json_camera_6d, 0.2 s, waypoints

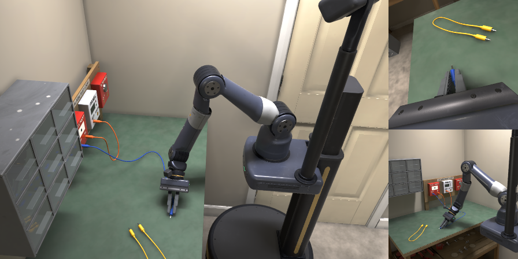R -88 316 1329, -11 97 -20, -99 -10 6, 11. Base. Camera 1065, 4 -80 -60
{"arm": {"position": [-0.088, 0.316, 1.329], "rotation": [-0.042, -0.203, -0.978, -0.993, -0.103, 0.064], "gripper": 0.011}, "base": [0.000, 0.000, 0.000]}

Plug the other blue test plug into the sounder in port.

{"arm": {"position": [-0.089, 0.314, 1.329], "rotation": [-0.044, -0.201, -0.979, -0.991, -0.113, 0.068], "gripper": 0.000}, "base": [0.000, 0.000, 0.000]}
